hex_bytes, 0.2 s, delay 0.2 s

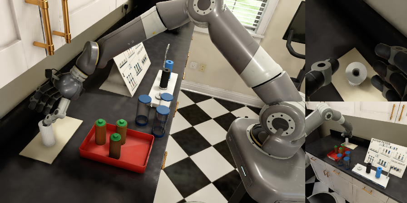R -310 570 613, -57 70 -42, -59 0 81, 56, tips 0 -40 176, 30 38 178, 0 38 178, -30 38 178. Camera 1640, 8 60 79, 99 -14 0

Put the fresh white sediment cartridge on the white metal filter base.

79080985A8027F1801A1E800800800800800800800800800800800800
